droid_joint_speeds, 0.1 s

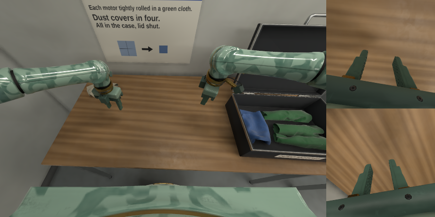R joints 92 41 -99 104 107 -92 24, 476 -183 205, 11 0 -99, -92 38 -10, 33. L joints 84 43 -100 93 107 -87 66, 481 241 137, -1 0 -100, -19 -98 0, 50. Torso joints 401. Base. Head 0 54. Camera 118 2 628, 58 0 -81, 0 -100 0

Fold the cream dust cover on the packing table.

[0.01, -0.03, -0.01, 0.01, 0.00, -0.02, 0.04, 0.70, -0.01, 0.03, 0.01, 0.01, -0.01, 0.01, -0.02, 0.55, 0.000, 0.017, 0.230, 0.00, 0.00, 0.00]
